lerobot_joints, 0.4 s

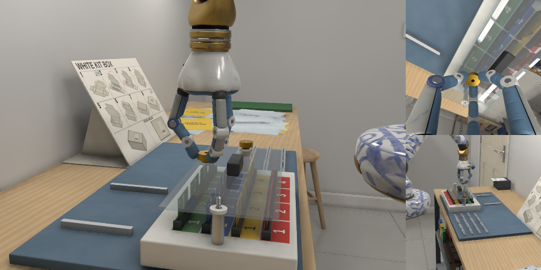R joints -19 35 17 96 -14 51 -141, 479 254 148, 1 -1 -100, -100 -5 -1, 21, tips 0 -19 146, 16 9 145, -15 9 145. Torso joints 521. Base. Camera 360 818 298, 21 -95 -21, -97 -22 2
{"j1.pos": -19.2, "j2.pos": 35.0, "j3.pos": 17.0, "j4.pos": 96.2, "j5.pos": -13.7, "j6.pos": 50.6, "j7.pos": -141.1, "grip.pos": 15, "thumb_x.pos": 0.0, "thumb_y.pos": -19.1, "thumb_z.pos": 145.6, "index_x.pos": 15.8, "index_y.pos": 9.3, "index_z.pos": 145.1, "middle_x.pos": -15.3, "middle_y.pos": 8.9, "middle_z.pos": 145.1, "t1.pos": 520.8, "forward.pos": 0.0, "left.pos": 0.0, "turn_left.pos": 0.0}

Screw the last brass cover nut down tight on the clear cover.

{"j1.pos": -28.0, "j2.pos": 38.9, "j3.pos": 19.5, "j4.pos": 89.2, "j5.pos": -15.4, "j6.pos": 54.5, "j7.pos": -143.1, "grip.pos": 4, "thumb_x.pos": 0.0, "thumb_y.pos": -9.1, "thumb_z.pos": 141.6, "index_x.pos": 4.8, "index_y.pos": 1.3, "index_z.pos": 139.1, "middle_x.pos": -5.3, "middle_y.pos": 0.9, "middle_z.pos": 140.1, "t1.pos": 520.8, "forward.pos": -0.1, "left.pos": 0.1, "turn_left.pos": 0.0}
